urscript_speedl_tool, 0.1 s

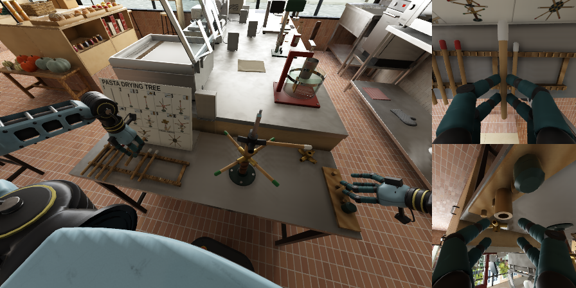R 492 498 216, -32 72 61, -89 0 -47, 44, tips 18 -30 131, 19 30 131, -19 31 131, -19 -30 131. L -331 472 347, 0 100 2, 97 0 -23, 5, tips 19 10 130, 19 -12 131, -19 -11 131, -19 10 131. Base. Camera 1370, 0 78 63, 100 0 0

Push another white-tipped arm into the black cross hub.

speedl(in_tool([0.000, 0.000, 0.000, 0.00, 0.00, 0.00]), a=5) # right
rq_move(153) # right
set_thumb([0.000, 0.000, 0.000]) # right
set_index([0.000, 0.000, 0.000]) # right
set_middle([0.000, 0.000, 0.000]) # right
set_ring([0.000, 0.000, 0.000]) # right
speedl(in_tool([0.073, 0.151, -0.178, 0.00, 0.08, 0.02]), a=5) # left
rq_move(255) # left
set_thumb([0.000, 0.000, 0.000]) # left
set_index([0.000, 0.000, 0.000]) # left
set_middle([0.000, 0.000, 0.000]) # left
set_ring([0.000, 0.000, 0.000]) # left
set_base([0.000, 0.000, 0.00])
